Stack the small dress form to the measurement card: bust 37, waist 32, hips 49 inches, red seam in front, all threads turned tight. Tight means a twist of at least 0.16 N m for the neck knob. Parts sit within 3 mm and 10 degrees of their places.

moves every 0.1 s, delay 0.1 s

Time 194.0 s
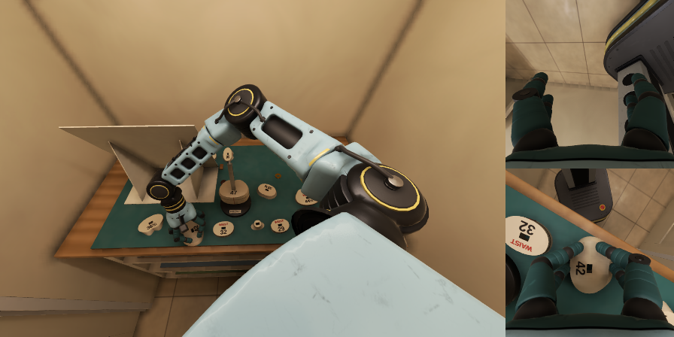C552 R450650297519594471417500444015t519484629i519516629m481538631r481462631e500555332 L475746156539590480507518598112t519566631i519434631m481434631r481566631e452620173 E454550

R513500484500483500500e493497495
R512500484500485499500
R511500486500488499500
hold
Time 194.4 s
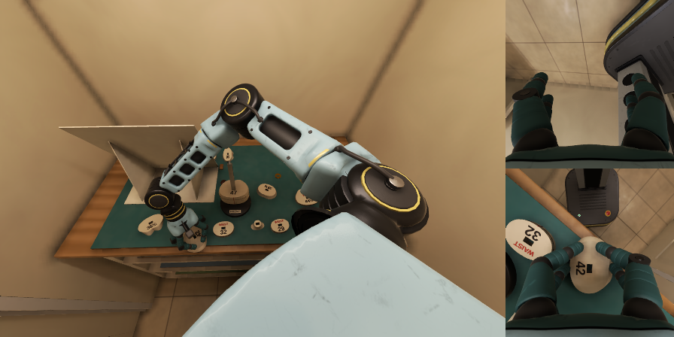C552 R454650292524594476429500429015t519484629i519516629m481538631r481462631e498554331 L475746156539590480507518598112t519566631i519434631m481434631r481566631e452620173 E454550

R505500495
hold
hold
hold
hold
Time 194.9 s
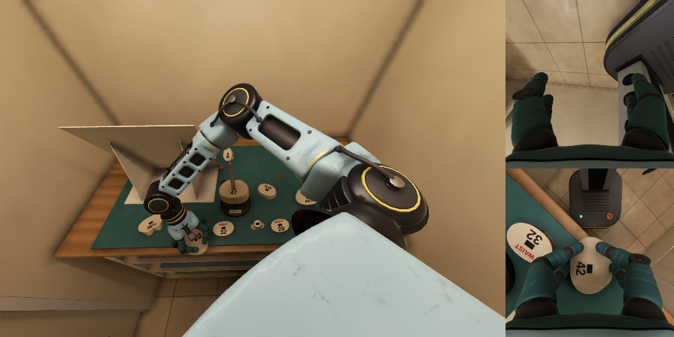C552 R455650291525594476431500427015t519484629i519516629m481538631r481462631e498554331 L475746156539590480507518598112t519566631i519434631m481434631r481566631e452620173 E454550

hold
R501500499t500498501i500502501m500493500r500507500
R501499499t500486503i500514503m500500501r500500501
Rt500471503i500529503m500509501r500491501
Rt500469501i500532501m500513500r500488500
R500500500498500498500m500512499r500489499
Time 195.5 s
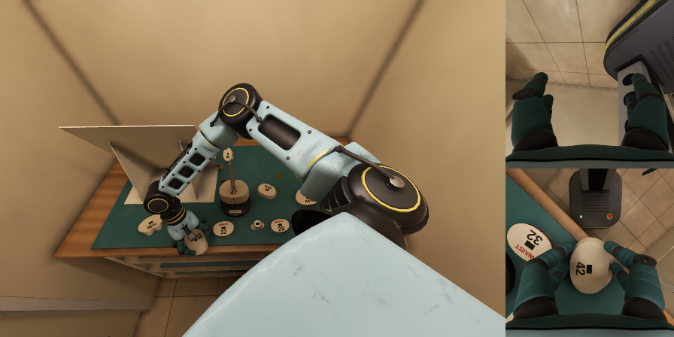C552 R455650291525594476431500427053t519464633i519533632m481542632r481458632e498554331 L475746156539590480507518598112t519566631i519434631m481434631r481566631e452620173 E454550

R499500500497500496500m500507499
R498500501495501493500t500497499
R498500501495501491500m500501500
R498500501494501490500
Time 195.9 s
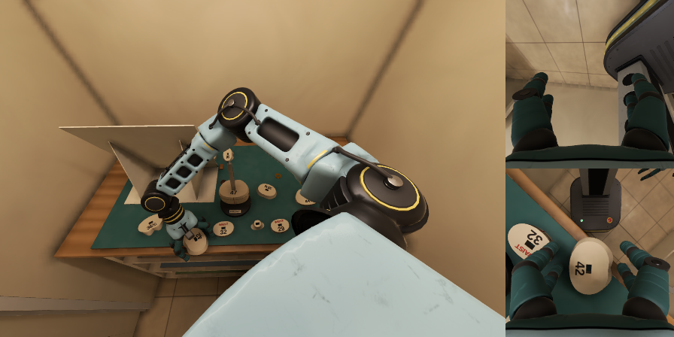C552 R455650291530592473431501428084t519449631i519550631m481551631r481449631e497556330 L475746156539590480507518598112t519566631i519434631m481434631r481566631e452620173 E454550

R498500500493501490500
R498500500493502490500
R498500500493502490500
R498501501494502490500
